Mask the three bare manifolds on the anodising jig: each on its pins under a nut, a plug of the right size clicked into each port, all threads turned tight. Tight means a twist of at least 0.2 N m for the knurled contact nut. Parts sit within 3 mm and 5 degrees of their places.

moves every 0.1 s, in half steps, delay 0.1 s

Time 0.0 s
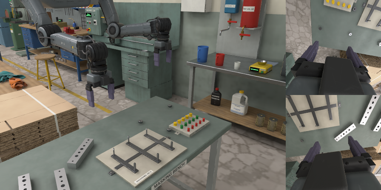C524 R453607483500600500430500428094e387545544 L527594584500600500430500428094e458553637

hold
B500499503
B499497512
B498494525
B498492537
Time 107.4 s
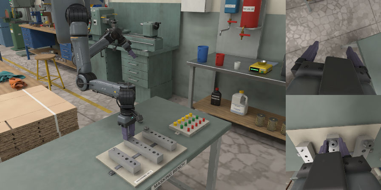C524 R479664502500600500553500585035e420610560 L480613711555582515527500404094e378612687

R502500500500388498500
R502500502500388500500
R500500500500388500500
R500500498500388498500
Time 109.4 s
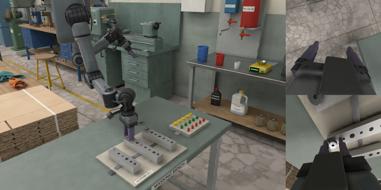C524 R479664502500600500563501422035e430611569 L481613711555582515527500404094e378612687

R500500500500388500500e516496492
R500500500500388500500e504498498
R500500500500386500465e500500500
R500500500502386500500e502500500
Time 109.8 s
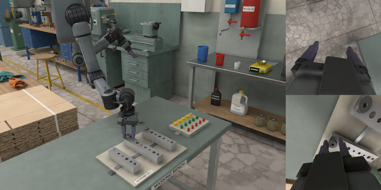C524 R479664502500600500600500498035e433610568 L480613711555582515527500404094e378612687

R500500500502396500500e502498500
R500500500500436498500
hold
R502500500500496500500
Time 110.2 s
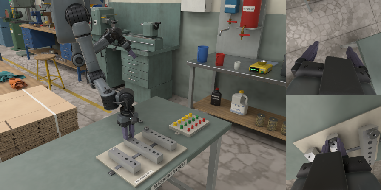C524 R479664501500600500583500556025e433609567 L480613711555582515527500404094e378612687

hold
hold
hold
R502500500500550500500
R502500500500598500500
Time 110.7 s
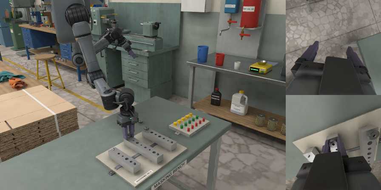C524 R479664501500600500582500557025e434609567 L480613711555582515527500404094e378612687

R502500500500612500500
R504500502500614500500
R504500502500616500500
R504500500500616502500
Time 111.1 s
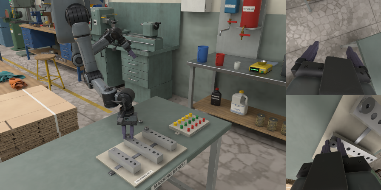C524 R479664501500600500598500480025e429611570 L480613711555582515527500404094e378612687

R506500500500616502500
R506500500500616500500
R506500500500614500500
R508500500500614500500
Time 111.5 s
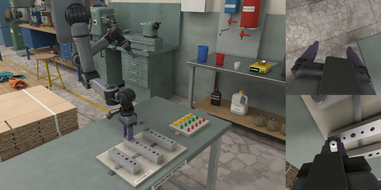C524 R478665502500600500547501412025e424611571 L480613711555582515527500404094e378612687

R508500498500614500500
R508500498500616500500
R508500498500616500500
R508500496500616500500
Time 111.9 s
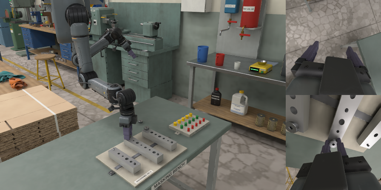C524 R478665502499600501463500407025e421612571 L480613711555582515527500404094e378612687

R508500496498616500500
R506500496498614500500
R506500494498614500500
R506500494498616500500
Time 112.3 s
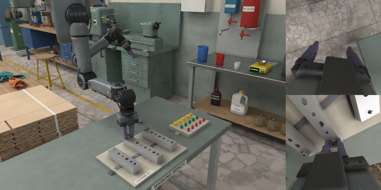C524 R478665502499600502405500469025e419612568 L480613711555582515527500404094e378612687

R504500494498616500500
R504500494498614502500
R504500494498614502500
R502500496498616502500
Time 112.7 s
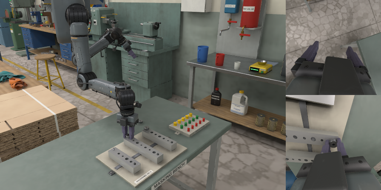C524 R479665502500600502415499553025e420611565 L480613711555582515527500404094e378612687

R502500496498616502500
R502500496500616502500
R502500496500616500500
R500500498500612500500e506498488
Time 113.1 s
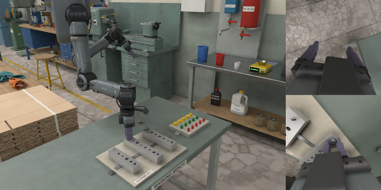C524 R479665502500600501486499599024e421610559 L480613711555582515527500404094e378612687

R500500500500466500500e496502508
hold
hold
hold
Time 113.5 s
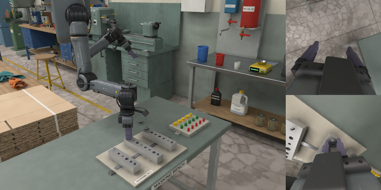C524 R479665502500600501495499600024e421610559 L480613711555582515527500404094e378612687

hold
R500500500500512500500
R500500500500524500500
R500500500500520500500
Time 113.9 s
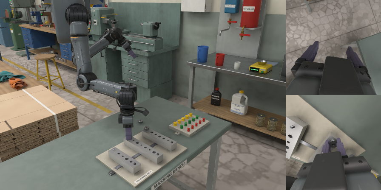C524 R479665502500600500496500600024e421610559 L480613711555582515527500404094e378612687

hold
hold
R500500500500504500512
hold
hold
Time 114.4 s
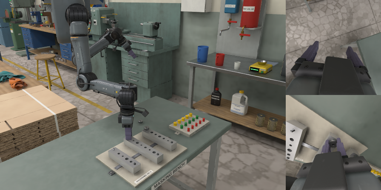C524 R479665502500600500503500600024e421610558 L480613711555582515527500404094e378612687

hold
hold
R500500500500502500500
hold
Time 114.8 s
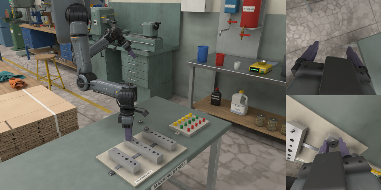C524 R479665502500600500504500600036e421610558 L480613711555582515527500404094e378612687

hold
R500488498
R500476500
R500474500500498500500
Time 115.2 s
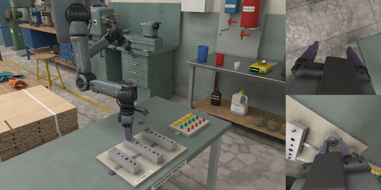C524 R479663502500600500505500600036e421610557 L481613711555582515527500404094e378612687

R502480506500492500504
R504490518500476500500
R508496532502458500500
R511500548502438500500
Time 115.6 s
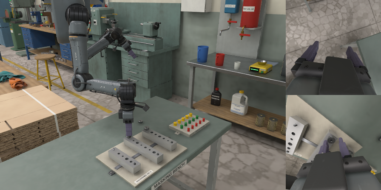C524 R480659504500600500491500600036e417609554 L481613711555582515527500404094e378612687

R513502556500424500500
R515502562500418500500
R515500562500416500500
R515500560500416498500
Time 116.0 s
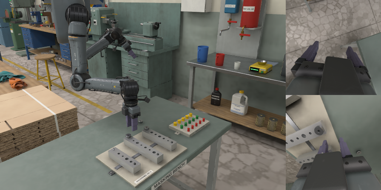C524 R483659517499600500437499578040e412610560 L480613711555582515527500404094e378612687

R515500562500416498500
R515500562500416500500
R515500562500416500500
R515500562502416500500
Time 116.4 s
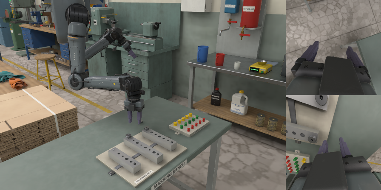C524 R487659531500600500403500523040e408611566 L480613711555582515527500404094e378612687

R515500562502416500500
R515500560500418500500
R515500560500416498500
R513504560500416500500
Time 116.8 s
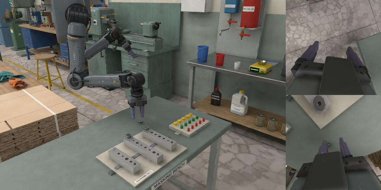C524 R490659545500600500409499459040e406611570 L480613711555582515527500404094e378612687

R513512558500418500500
R511524548500426500500
R510536538502438500500
R506542522502460500500
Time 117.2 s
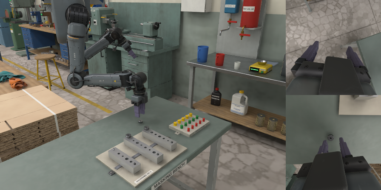C524 R493663557500600499449499414040e405611574 L480613711555582515527500404094e378612687

R504540510500482498500
R500528502500494498500
R498514500
hold
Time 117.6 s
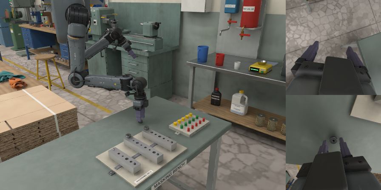C524 R493671559500600500462500408040e405612578 L480613711555582515527500404094e378612687

hold
hold
R500516500
R500530500500502502500
R500526500
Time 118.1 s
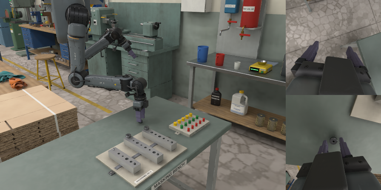C524 R493672559500600500461500408040e405612578 L480613711555582515527500404094e378612687

R500514500
hold
hold
R500500500500500500460
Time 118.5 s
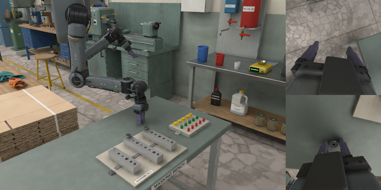C524 R493676559499600500460500408040e406612579 L480613711555582515527500404094e378612687

hold
R500502500
hold
hold
